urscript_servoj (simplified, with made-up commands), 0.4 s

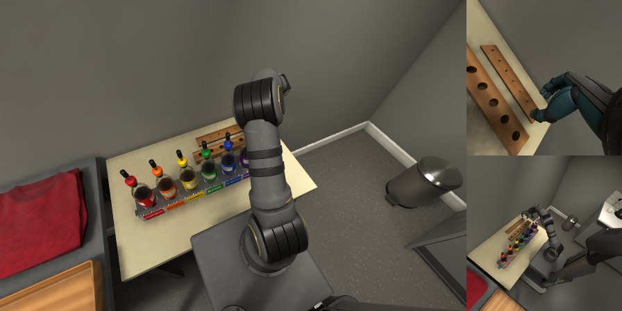R joints 6 41 -35 92 72 49 -93, 535 -198 137, -1 0 -100, 97 26 -1, 35, tips 13 15 104, 18 63 105, 4 63 105. Torso joints 534. Base. Camera 4 128 734, 51 -24 -83, -43 -90 0
servoj([0.1091, 0.7117, -0.6034, 1.6006, 1.2604, 0.8520, -1.6253])
rq_move(143)
set_thumb([0.013, 0.015, 0.104])
set_index([0.018, 0.063, 0.105])
set_middle([0.004, 0.063, 0.105])
set_torso([0.534])
set_base([0.000, 0.000, 0.0000])

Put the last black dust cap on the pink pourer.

servoj([0.2294, 1.0199, -0.5340, 1.2677, 1.3422, 0.8058, -1.5428])
set_thumb([0.012, 0.015, 0.104])
